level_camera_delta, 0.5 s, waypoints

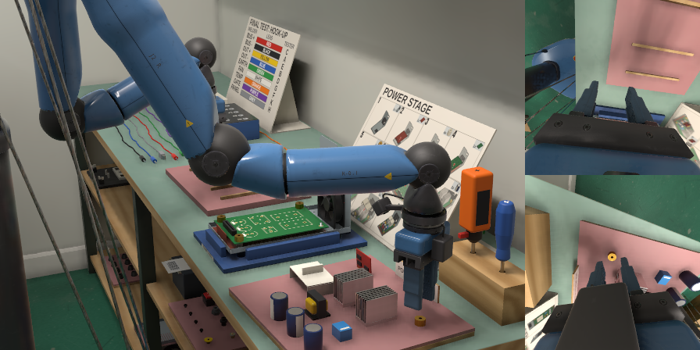R 237 639 1208, -1 100 0, -64 0 -77, 31. L -147 568 1781, 0 100 0, 93 0 36, 50. Base. Camera 704, -1 33 94, 100 3 0

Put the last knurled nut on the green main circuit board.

R502531499500498499500 L500500500 B500500500
